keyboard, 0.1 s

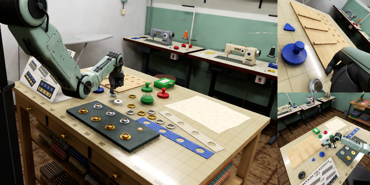R -107 565 1392, 0 100 0, 14 1 99, 28, tips 22 24 129, 22 89 130, 8 52 90, -13 49 80. Base. Camera 595, 3 37 93, 100 -7 0

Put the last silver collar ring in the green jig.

> f10
